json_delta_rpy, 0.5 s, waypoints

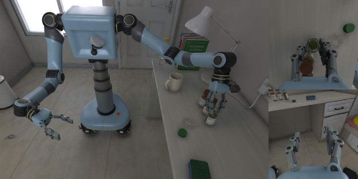R 643 -26 27, 34 92 -22, 94 -35 0, 70. L 573 653 91, 40 1 -92, 1 -100 -1, 33. Camera 1018 272 573, -77 1 -64, -1 100 2

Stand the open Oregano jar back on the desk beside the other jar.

{"right": {"position": {"x": 0.1, "y": -0.1, "z": -0.1}, "rotation": {"roll": 0.0, "pitch": 0.1, "yaw": 0.0}}, "left": {"position": {"x": -0.7, "y": -0.6, "z": -4.6}, "rotation": {"roll": -0.4, "pitch": 0.2, "yaw": -0.5}, "grip": 0.70}}
